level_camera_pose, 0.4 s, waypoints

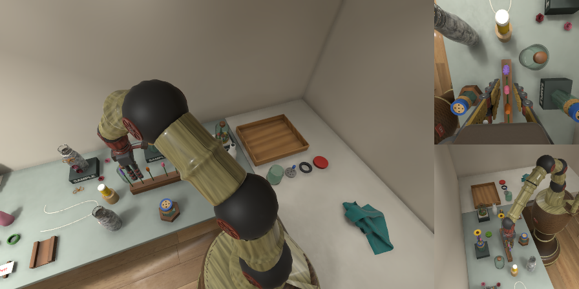R -358 777 453, 0 100 0, -35 0 94, 32. Camera 938, 0 78 62, 100 0 0
R411694363500600500465500594032

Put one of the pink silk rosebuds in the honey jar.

R411694363500600500465500594010
